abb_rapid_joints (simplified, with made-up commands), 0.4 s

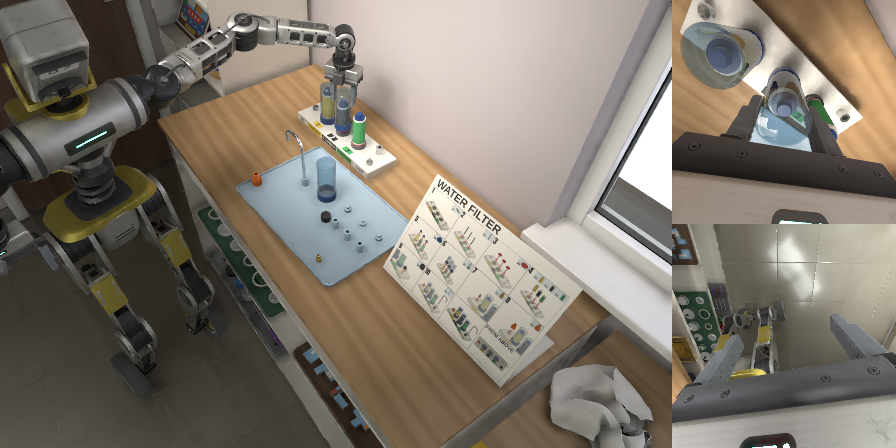R joints -12 112 32 132 -61 89 -129, 288 -283 298, 0 0 -100, 0 -100 0, 110. L joints 45 100 -63 52 -74 80 59, 213 742 165, 0 0 -100, 96 29 0, 55. Torso joints 453. Base. Camera 1129 -305 1111, -45 50 -74, 74 67 0
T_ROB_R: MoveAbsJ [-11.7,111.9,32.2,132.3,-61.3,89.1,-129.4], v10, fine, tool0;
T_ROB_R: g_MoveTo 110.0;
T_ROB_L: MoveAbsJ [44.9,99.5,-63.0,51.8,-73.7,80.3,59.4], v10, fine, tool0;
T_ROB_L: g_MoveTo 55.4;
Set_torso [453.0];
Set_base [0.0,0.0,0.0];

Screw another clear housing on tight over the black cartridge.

T_ROB_L: MoveAbsJ [44.2,98.9,-65.2,51.7,-72.1,77.9,59.2], v40, fine, tool0;
T_ROB_L: g_MoveTo 44.6;
